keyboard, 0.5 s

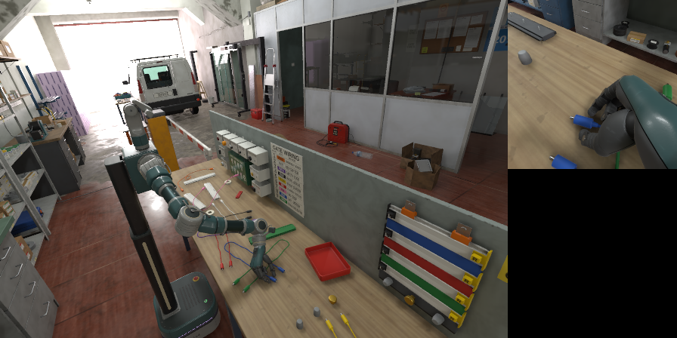R -24 889 751, 48 81 -34, -62 3 -79, 12, tips 15 27 124, 16 66 125, 7 43 74, -10 40 66, -21 39 60. Base. Camera 1763, -5 44 90, 99 11 0

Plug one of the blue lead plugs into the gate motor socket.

> r1 x7 thumb 0 7 0 index 0 -3 0
